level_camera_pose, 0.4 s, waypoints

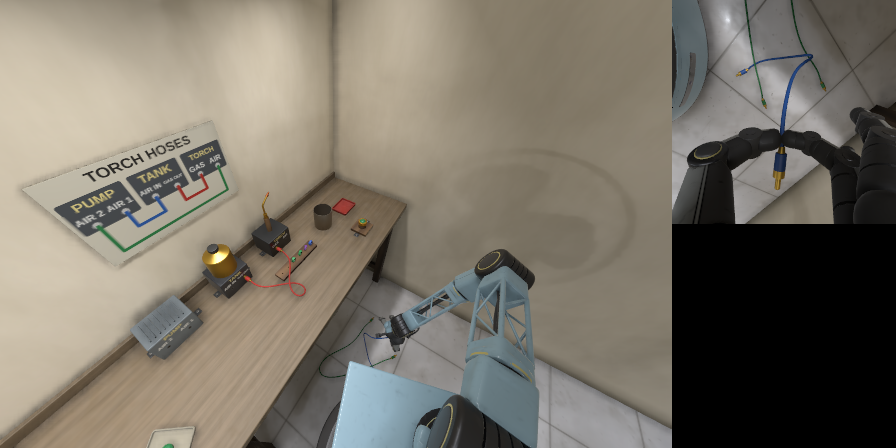R 294 1273 424, 2 99 17, -15 -16 98, 0, tips 0 -15 158, 30 95 176, 0 7 162, -30 94 177. Base. Head 15 45. Camera 1607, 0 71 71, 100 0 0
R573818356502599517485484598000t500500500i500500500m500500500r500500500 B500500500 E500500

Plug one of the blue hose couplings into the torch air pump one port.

R573799356t500508496m500486491
